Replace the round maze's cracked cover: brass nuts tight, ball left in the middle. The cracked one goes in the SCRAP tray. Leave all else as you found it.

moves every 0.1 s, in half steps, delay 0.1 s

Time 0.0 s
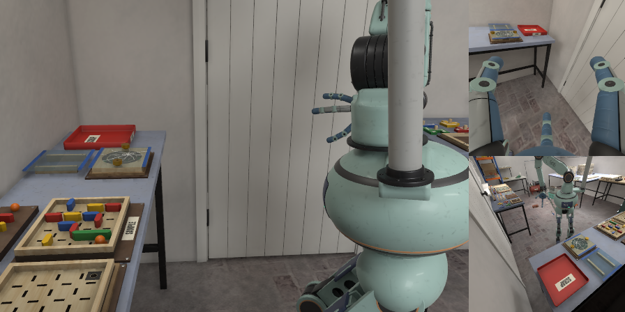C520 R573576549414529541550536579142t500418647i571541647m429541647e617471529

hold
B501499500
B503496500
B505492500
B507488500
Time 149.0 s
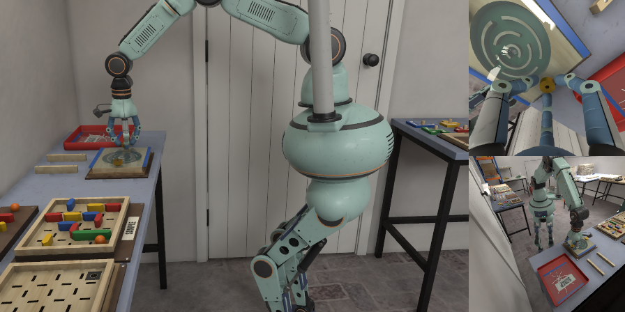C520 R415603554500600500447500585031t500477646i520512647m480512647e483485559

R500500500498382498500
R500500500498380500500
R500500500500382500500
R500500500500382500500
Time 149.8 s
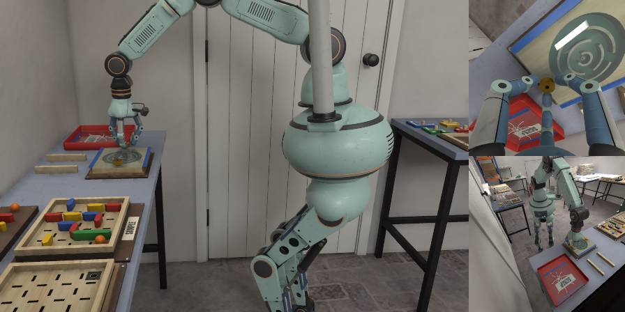C520 R415603554500600500430500429031t500477646i520512647m480512647e483485559

R500500500500382498500
R500500500500382500500
R500500500500382500500
R500500500500384500500
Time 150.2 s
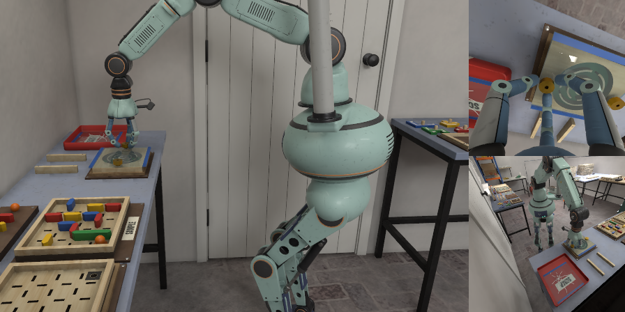C520 R415603554500600500501500400031t500477646i520512647m480512647e483485559

R500502500500380498500
R500502500500382498500t500504500i496498500m504497500
R500502500500380500500
R500500500498390500500t500504500i496497500m504497500
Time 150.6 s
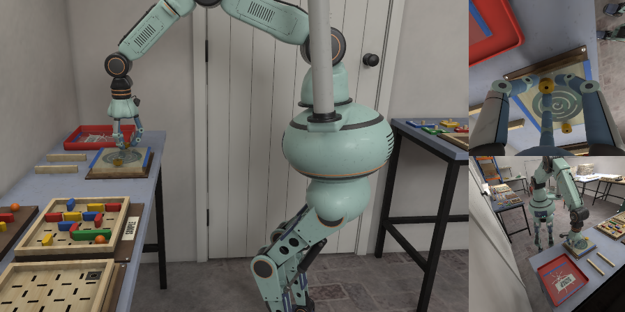C520 R415603554500600500585500448028t500478646i519511647m481511647e483486559

R500500500500434500500t500504500i496497500m504497500
R500500500500476500500t500499500i496497500m501500500
Rt500501499i498499499m503499499
Rt500505498i494497497m507497497
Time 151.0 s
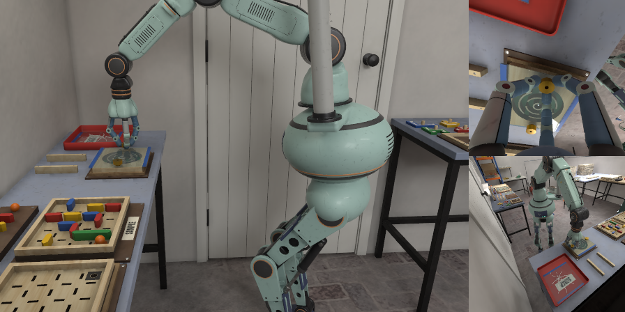C520 R415603554500600500599500487024t500479647i516509647m483509647e483486560

R500502500500508500500t500508497i492496496m509495496
R500500500500548500500
R500500500500588500500
R500500500500606500500i492496496m508495496
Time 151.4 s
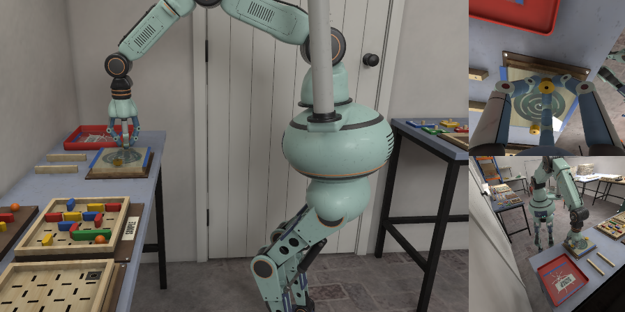C520 R415603554500600500593500463022t500480646i516508647m484509647e482486560

R500500500502610500500t500508497i490495495m509494495
R500500500502612500500i489495495m510493495
R500500500500610502500t500509496i489495494m511493494
R500500500500610502500
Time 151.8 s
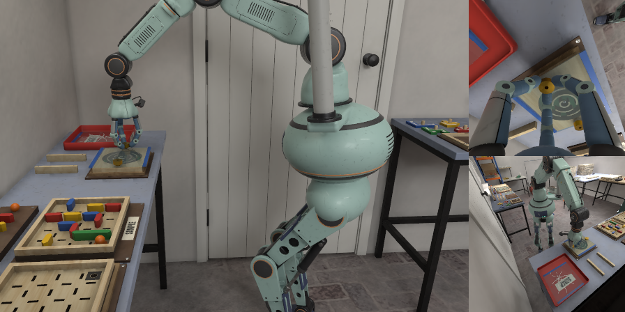C520 R415603554500600500545500410021t500481646i516508646m484509647e482486559

R500500500500612500500m510492494
R500500500500610500500
R500500500500610500500
R500500500500610500500
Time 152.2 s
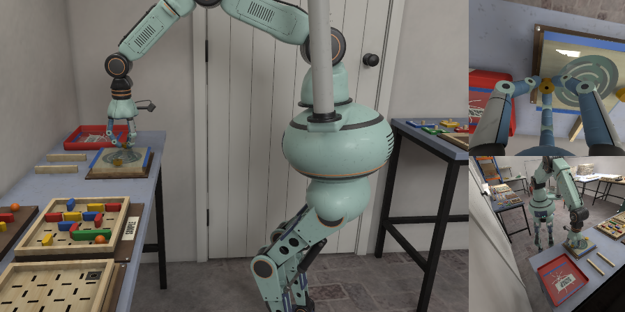C520 R415603554500600500454500411021t500481646i516508646m484509646e483486559

R500500500500608500500
R500500500500610500500
R502500500500612500500t500508497i488496495
R502500500500608500500
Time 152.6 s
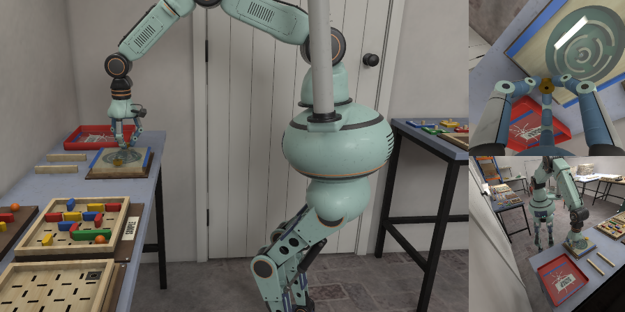C520 R415603554500600500406500465021t500481646i516508646m484509646e482486559

R500500500500610500500
R500500500502610500500
R502500500502610500500
R502500500500608502500
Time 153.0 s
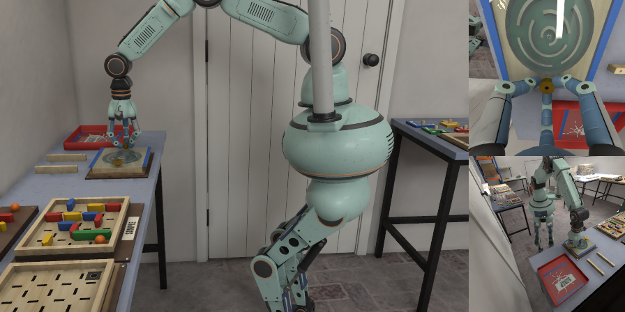C520 R415603554500600500417500555021t500481646i516509646m484510646e482486559

R502500502500608502500
R502500500500612500500
R502500500500612500500
R502500500500612500500m509491495
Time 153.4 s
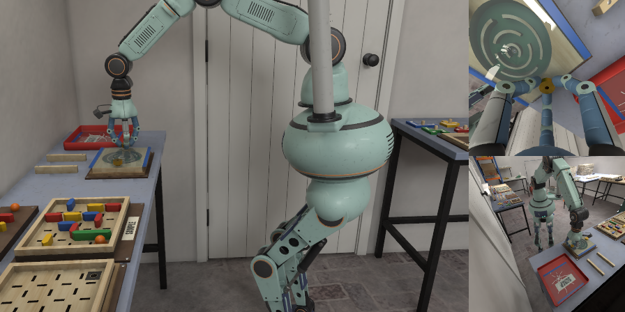C520 R415603554500600500484500599021t500481646i516509646m484509646e482486560

R502500500500610500500
R502500500502610500500
R502500500502610500500t500506497i491497496m507493496
R502500500500610500500t500502499i497499499m503498499
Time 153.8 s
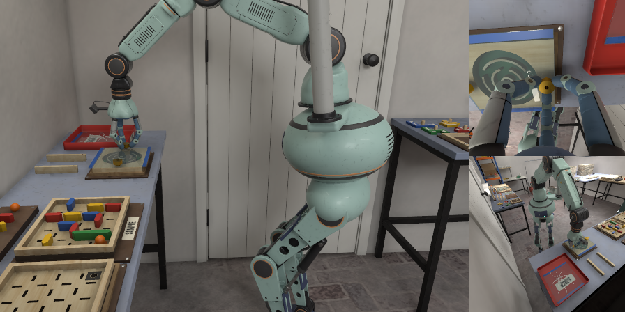C520 R415603554500600500554500584021t500481646i516509646m484509646e482486560

R502500500500602500500t500499500i501501500m499501500
R500500498500562500500t500497500i503502500m497502500
R500500498500524500500t500497500i503503500m497502500
Ri502502500
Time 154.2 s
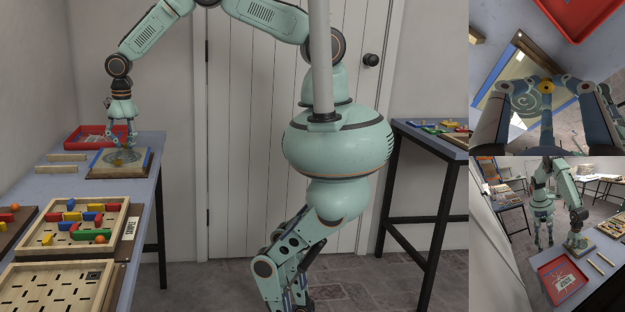C520 R415603554500600500596500529026t500478647i518510647m482510647e482486560

hold
R500500500500490500500i501501500m499501500
R500500500500448500500i501501500m499501500
R500498500500406500500
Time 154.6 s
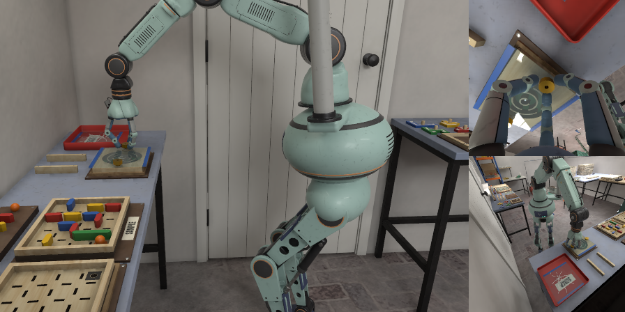C520 R415603554500600500593500536030t500477647i520511647m480511647e482486559

R500498500500388500500
R500498500500382500500
R500500500500380498500
R500500500500382498500
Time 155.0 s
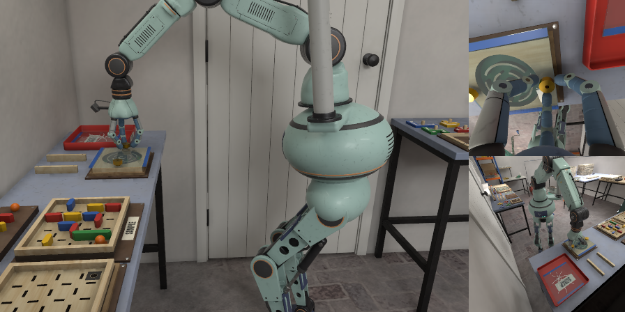C520 R415603554500600500535500594031t500477647i520512647m480512647e483486559

R500500500498380500500
R500500502498380500500
R500500502500380500500
R500500500500380500500
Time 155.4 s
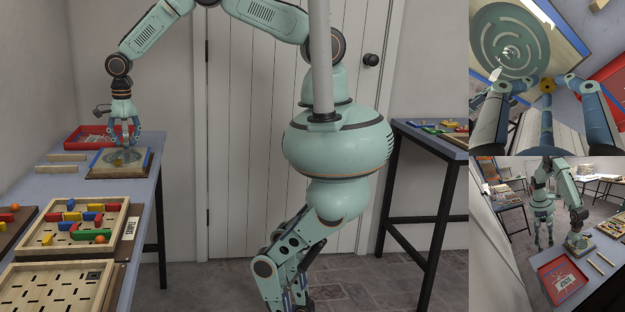C520 R415603554500600500448500586031t500477647i520512647m480512647e483486560

R500500498500380498500
R500500500500382498500
R500500500498380498500
R500500500498382500500
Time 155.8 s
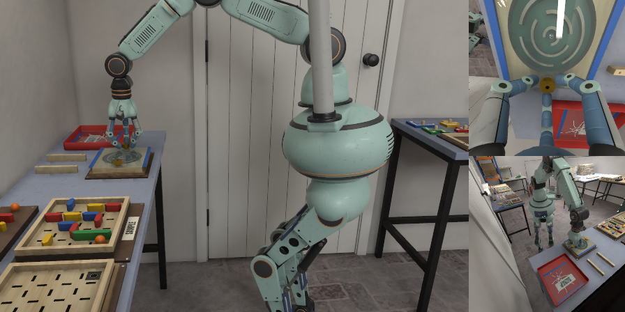C520 R415603554500600500401500512031t500477647i520512647m480512647e483486559

R500500500500382500500
R500500500500382500500
R500500500500382500500
R500500500500384500500
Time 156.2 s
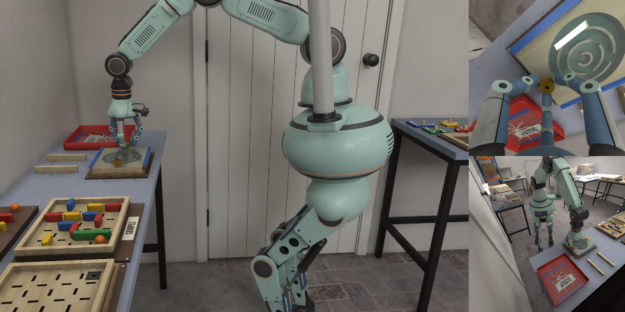C520 R415603554500600500422500438031t500477647i520512647m480512647e483486560

R500500500500382498500
R500500500500382498500
R500500500500382500500
R500500500500380500500
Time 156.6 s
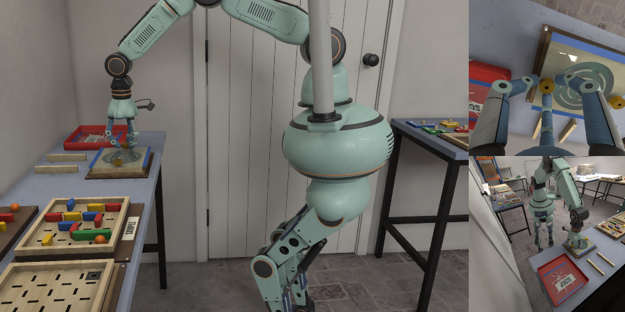C520 R415603554500600500499500400031t500477647i520512647m480512647e483486559

R500502500500382500500
R500502500500380500500t500505500i496497500m505497500
R500502500500382498500
R500500500500392498500t500505500i496497500m505497500
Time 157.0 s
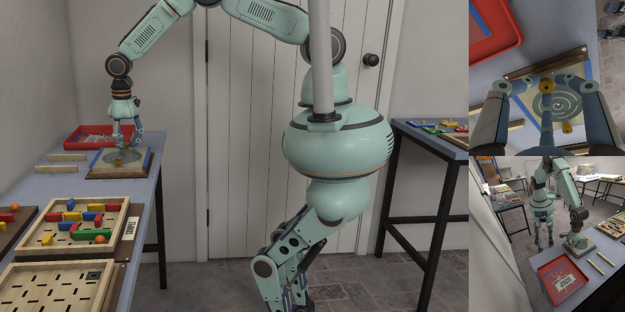C520 R415603554500600500578500438030t500477647i520511647m480512647e483486559

R500500500500430500500t500501500i495498500m505497500
Rt500500499i495498500m501500499
Rt500504498i496498498m505498497
Rt500508497i493495495m510497495
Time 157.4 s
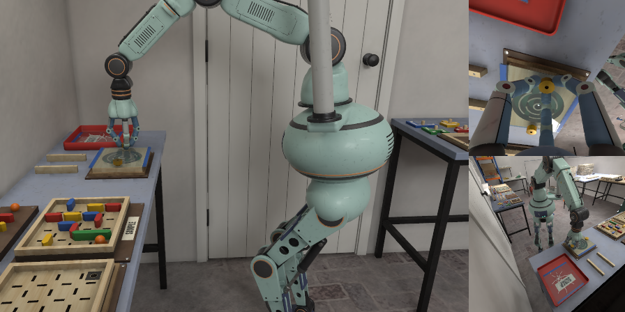C520 R415603554500600500599500485023t500479647i516509648m482509647e483486559

Ri493495495m511496495
R500500500m510496496
R500500500500526500500
R500500500500574500500
R502500500500606500500i492495496
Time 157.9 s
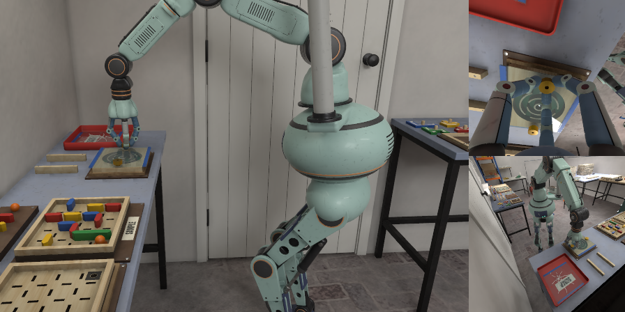C520 R415604554500600500595500469021t500481647i516509646m484509647e482486559

R502500502500616500500
R502500502500618500500t500508497i490495496m510495496
R502500500500620500500t500509497i489494495m511494495
R502500500500618500500t500509496i488494494m512494494
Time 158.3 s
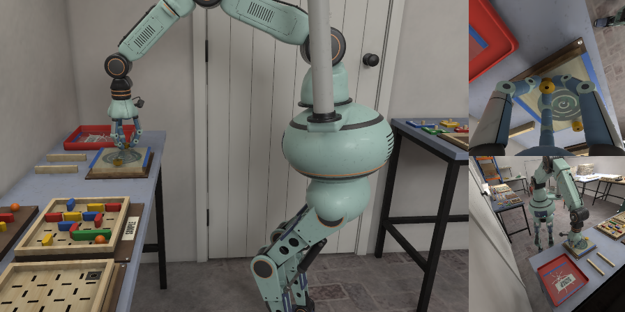C520 R415604554500600500547500412021t500481647i516509646m484509647e482486559

R502500500500616500500
R502500500500616500500i489493494
R502500500500620500500
R500500498500618500500
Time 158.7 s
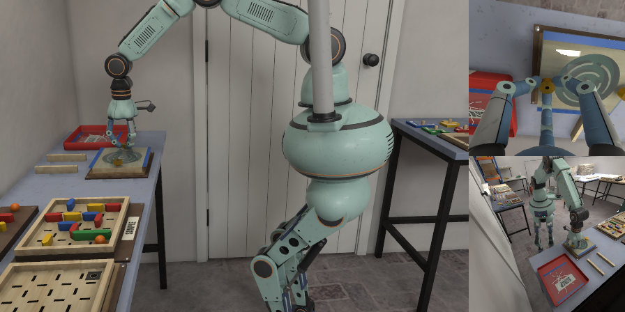C520 R415604554500600500451500413021t500482646i516509646m484509647e482486560

R500500498502618500500
R500500498502620500500
R500500500500620502500
R500500500500618502500
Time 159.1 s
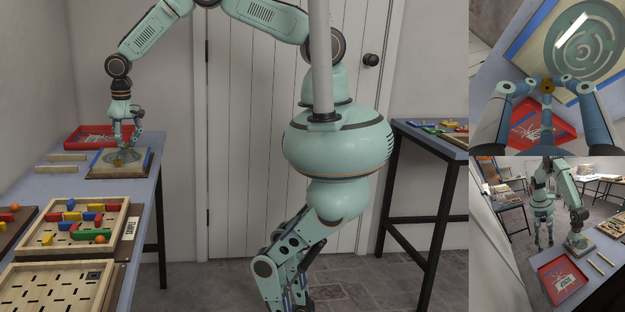C520 R415604554500600500401500485021t500482646i516509646m484509647e482486559

R500500500500616500500
R500500500500620500500
R500500500500620500500
R500500500500620502500
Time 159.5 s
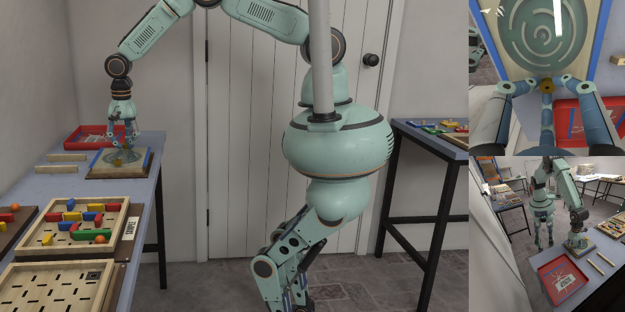C520 R415604554500600500418500558021t500482646i516509646m485509647e482486559

R500500500502620502500
R500500500502618500500
R500500500500618500500
R500500500500618500500i487495494m511493495
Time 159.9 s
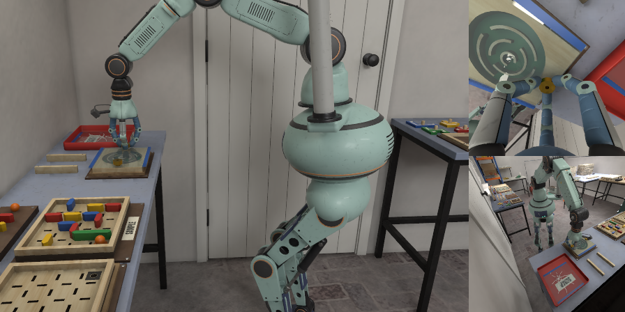C520 R415604554500600500507500600021t500482646i517509646m485509646e482486559

R500500500500618500500
R500500500502620500500t500504498i494497497m506497497
R500500502502618500500t500501500i500499500m500501500
R500500502500592502500t500498500i502501500m498502500
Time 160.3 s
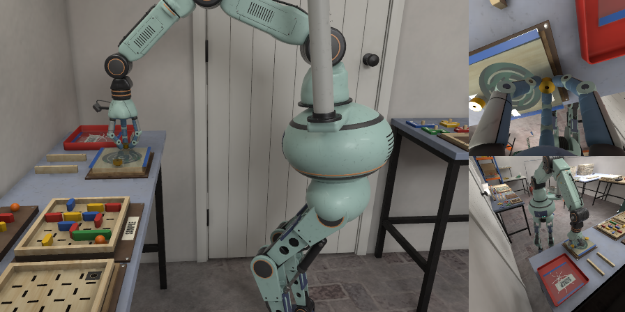C520 R415604554500600500582500557022t500481646i517509647m484509647e482486559

R500500502500544500500t500496500i504502500m497502500
Rm497501500
hold
R500500498i501501500m498501500
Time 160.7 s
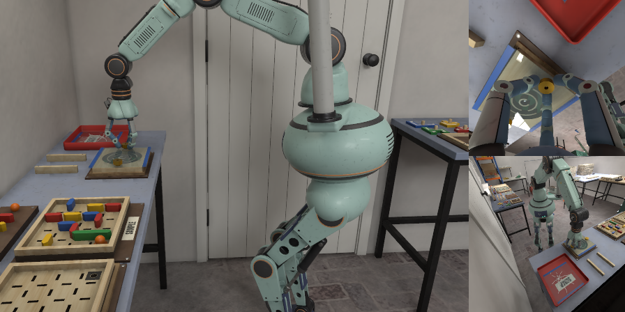C520 R415604554501600500596500530029t500477647i520510647m481511647e482486560

hold
R500500500500492502500t500499500i500501500
R500500500500450500500
R500498500500406500500
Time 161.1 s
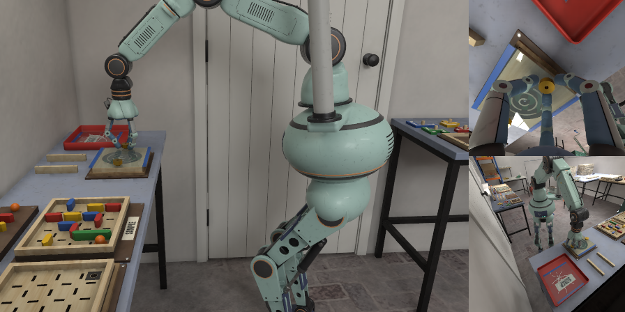C520 R415604554500600500593500537031t500476647i521511647m480512647e482486559

R500498500500386500500
R500498500500384500500
R500498500500382498500
R500500500500382498500
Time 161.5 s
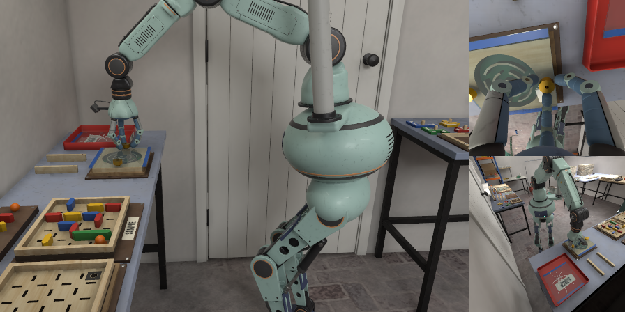C520 R415603554500600500533500594032t500476647i521512647m480512647e483486559

R500500500498384500500
R500500500498382500500
R500500500500382500500
R500500500500382498500
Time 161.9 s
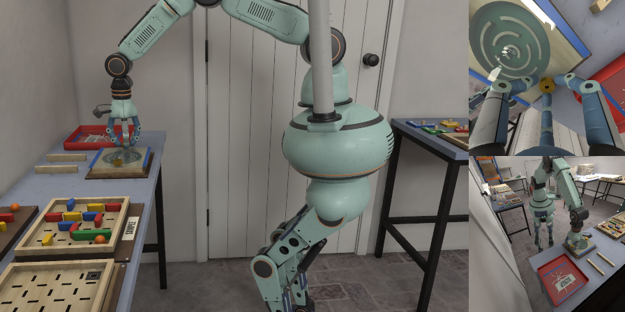C520 R415603554500600500446500584032t500476647i521512647m480512647e483486559

R500500500500382498500
R500500500500380500500
R500500500498384500500
R500500500500380498500
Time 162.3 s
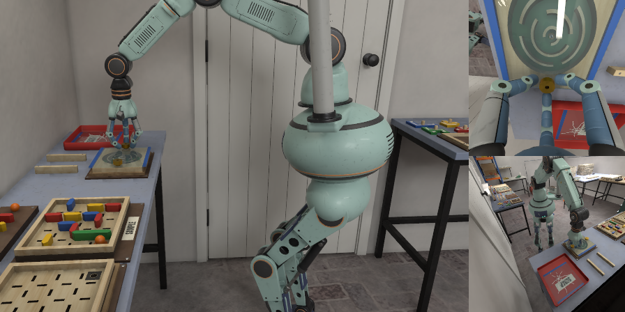C520 R415603554500600500403500522032t500476647i521512647m480512647e483486559

R500500500500382498500
R500498500500384500500
R500500500498382500500
R500500500500382500500
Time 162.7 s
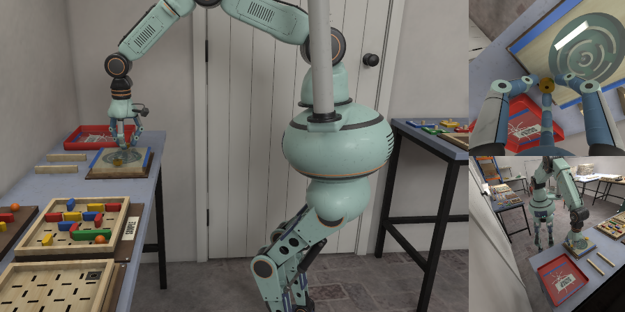C520 R415603554500600500422500437032t500476647i521512647m480512647e483486559

R500500500500382500500
R500500500500382498500
R500500500500384498500
R500500500500382500500
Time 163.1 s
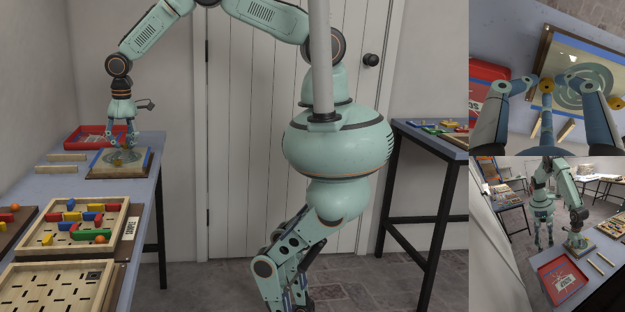C520 R415603554500600500511500401032t500476647i521512647m480512647e482486559

R500500500500380500500
R500502500500380500500t500505500i496498500m505497500
R500502500498384500500
R500500500500392498500t500505500i495498500m505497500
